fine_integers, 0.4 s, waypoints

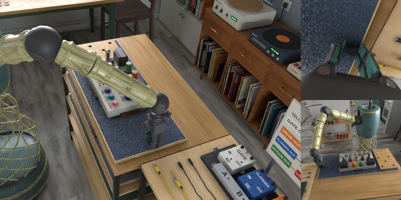R 744 -697 40, 1 0 -100, 6 -100 0, 40. Base. Camera 305 -1494 1096, 33 67 -67, 92 -38 8
74388,-69688,3981,31375,996,194,4002,0,0,0

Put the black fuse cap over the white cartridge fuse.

74361,-69714,3943,31324,993,86,762,5,2,-1
